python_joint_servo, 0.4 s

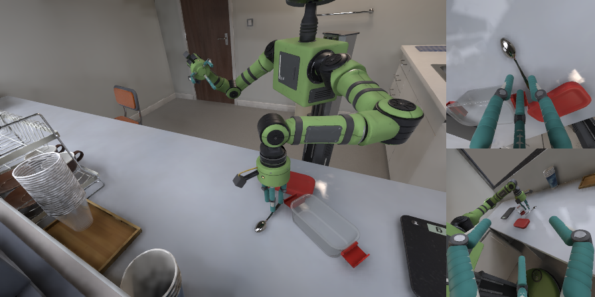R joints 41 25 -6 101 -70 88 -39, 467 -77 275, -4 99 -14, 100 3 -4, 102. L joints 58 77 -56 97 -99 96 45, 424 456 56, -3 6 -100, 45 -89 -7, 30. Torso joints 728. Camera 634 809 526, -18 -80 -57, -95 28 -9
right.servo_j([0.720, 0.434, -0.101, 1.755, -1.221, 1.535, -0.678])
right.gripper.move(0.102)
left.servo_j([1.016, 1.339, -0.979, 1.693, -1.733, 1.679, 0.778])
left.gripper.move(0.030)
torso.move(0.728)

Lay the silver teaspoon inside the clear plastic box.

left.servo_j([0.938, 1.327, -1.014, 1.674, -1.765, 1.563, 0.777])
